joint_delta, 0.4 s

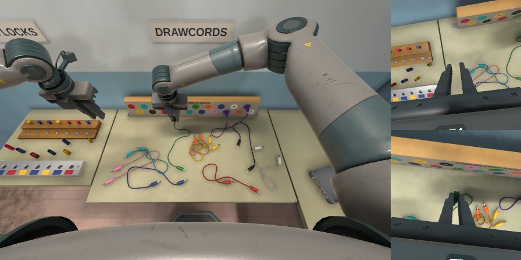R joints 91 2 -110 95 -103 72 -81, 571 94 97, 20 -1 -98, -4 -100 1, 12. L joints 90 71 -91 129 -101 83 -121, 501 367 206, 20 0 -98, 0 -100 0, 20. Torso joints 800. Base. Head 0 56. Camera 127 3 667, 56 0 -83, 0 -100 0

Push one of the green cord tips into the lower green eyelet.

R466491478413487454418488 L503500502501504503500500 T497 B500500500
